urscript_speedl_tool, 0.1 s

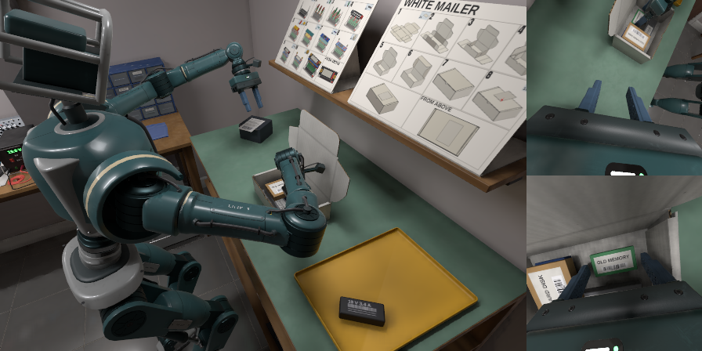R 85 674 707, 25 96 11, 40 0 -92, 90. L -69 465 1043, 28 84 -45, -76 -9 -64, 45. Base. Camera 703, -5 61 79, 100 8 0

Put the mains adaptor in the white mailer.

speedl(in_tool([0.051, -0.005, -0.185, 0.00, 0.00, 0.00]), a=5) # right
rq_move(50) # right
speedl(in_tool([0.000, 0.000, 0.000, 0.00, 0.00, 0.00]), a=5) # left
rq_move(150) # left
set_base([0.000, 0.000, 0.00])
